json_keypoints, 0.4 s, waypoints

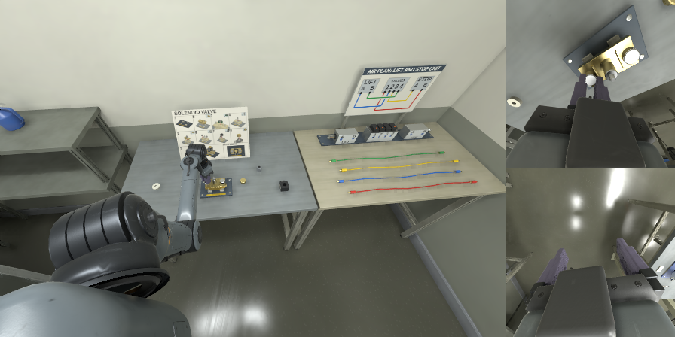R 330 -457 262, 0 0 -100, 0 -100 0, 94. L 202 684 87, 0 0 -100, 45 -89 0, 19. Base. Head 66 52. Camera 191 69 899, 25 57 -78, 91 -41 0
{"right": {"points": [329.9, -456.7, 382.3, 329.9, -399.7, 262.3, 329.8, -513.7, 262.3]}, "left": {"points": [202.1, 684.4, 206.8, 210.7, 667.0, 86.9, 193.5, 701.5, 86.8]}, "base": [0.0, 0.0, 0.000], "head": [1.151, 0.902]}

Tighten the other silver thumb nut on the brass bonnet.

{"right": {"points": [329.8, -456.7, 382.1, 329.8, -399.8, 262.1, 329.8, -513.8, 262.1]}, "left": {"points": [201.9, 684.7, 207.0, 213.3, 662.0, 87.0, 190.6, 707.3, 87.0]}}
